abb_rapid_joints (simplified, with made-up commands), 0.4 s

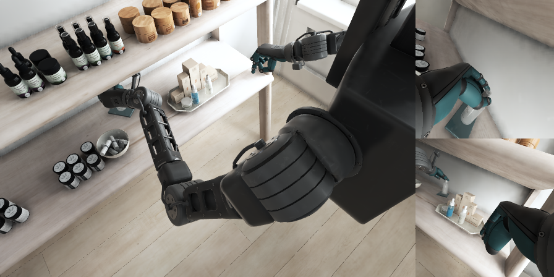R joints 15 66 -48 135 2 -43 74, 450 -156 593, 32 29 -90, 91 18 38, 0, tips 21 44 80, 17 48 125, 6 43 75, -10 40 66. L joints 26 19 -24 81 -29 -48 136, 746 287 602, 88 -27 -40, -30 -95 0, 13, tips 15 -32 124, 24 -59 125, 6 -60 125, -10 -43 56. Torso joints 37. Base. Camera -22 420 1258, 45 -32 -83, -65 -76 -6
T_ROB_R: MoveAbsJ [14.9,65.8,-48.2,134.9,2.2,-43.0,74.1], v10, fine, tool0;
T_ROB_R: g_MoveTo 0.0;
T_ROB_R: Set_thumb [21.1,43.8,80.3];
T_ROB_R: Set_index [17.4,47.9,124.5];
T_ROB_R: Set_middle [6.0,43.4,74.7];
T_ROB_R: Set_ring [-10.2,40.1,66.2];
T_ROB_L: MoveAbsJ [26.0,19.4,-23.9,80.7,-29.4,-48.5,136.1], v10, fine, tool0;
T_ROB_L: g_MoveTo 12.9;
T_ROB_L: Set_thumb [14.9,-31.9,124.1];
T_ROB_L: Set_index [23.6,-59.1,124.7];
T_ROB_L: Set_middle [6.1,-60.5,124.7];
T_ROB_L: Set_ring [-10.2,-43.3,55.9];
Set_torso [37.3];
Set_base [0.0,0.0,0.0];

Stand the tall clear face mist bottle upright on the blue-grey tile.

T_ROB_R: MoveAbsJ [14.9,65.8,-48.1,134.9,2.2,-43.0,74.2], v10, fine, tool0;
T_ROB_R: Set_thumb [21.1,44.4,80.3];
T_ROB_R: Set_index [17.6,48.1,124.5];
T_ROB_R: Set_middle [6.6,43.3,74.7];
T_ROB_L: MoveAbsJ [25.8,19.3,-23.8,80.4,-29.7,-48.1,136.4], v10, fine, tool0;
T_ROB_L: g_MoveTo 0.2;
T_ROB_L: Set_thumb [16.8,-45.4,119.9];
T_ROB_L: Set_index [22.5,-52.3,122.3];
T_ROB_L: Set_middle [6.0,-54.1,121.6];
T_ROB_L: Set_ring [-10.2,-43.4,55.9];
Set_base [-0.2,0.0,0.0];
